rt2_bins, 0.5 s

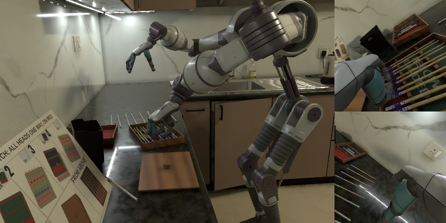R 676 -332 1066, 0 0 -100, 100 0 0, 119, tips 21 -14 152, 30 130 154, 6 130 154. L 658 240 833, -1 8 -100, -96 -29 -1, 0, tips 24 -44 133, 27 -71 135, 9 -55 81. Base. Camera 814 1361 1284, -16 -95 -28, -98 18 -4

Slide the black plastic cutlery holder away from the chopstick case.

0 128 128 128 128 128 128 0 128 128 128 128 128 128 128 128 128 128 128 137 128 128 128 249 128 127 128 128 127 128 128 128 135 128 128 128
